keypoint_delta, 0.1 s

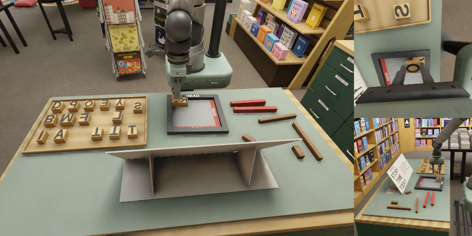R 7 409 558, -1 100 0, -6 0 100, 39. Camera 498, 1 70 72, 100 -2 0

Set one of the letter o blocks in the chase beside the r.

R544503513501501511503500493
